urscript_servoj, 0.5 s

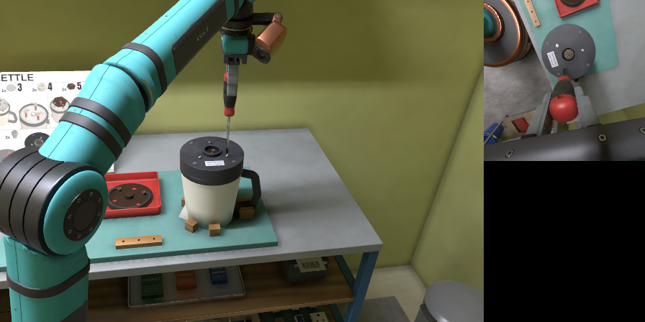R joints 61 4 70 0 106 58, 352 -533 397, 0 0 -100, 87 -49 0, 31. Base. Camera -412 10 811, 67 -51 -54, -57 -82 7
servoj([1.0712, 0.0735, 1.2199, 0.0011, 1.8442, 1.0166])
rq_move(183)
set_base([0.000, 0.000, 0.0000])

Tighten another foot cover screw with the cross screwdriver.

servoj([1.0724, 0.0744, 1.2173, 0.0054, 1.8445, -0.1831])
rq_move(205)
set_base([0.000, 0.000, -0.0001])
